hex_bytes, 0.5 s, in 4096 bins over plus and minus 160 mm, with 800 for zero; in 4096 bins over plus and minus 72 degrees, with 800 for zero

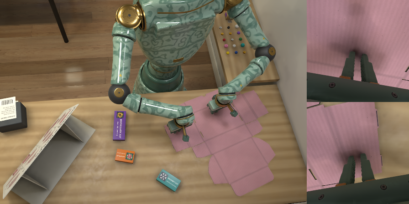R 197 1228 420, -2 100 0, -91 -1 -41, 13. L 398 1228 529, 0 100 1, -92 0 -40, 14. Base. Camera 1243, 6 91 42, 100 -7 0

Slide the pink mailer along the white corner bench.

7F4865819800800800DFF7F9872812800800800DF9800801801
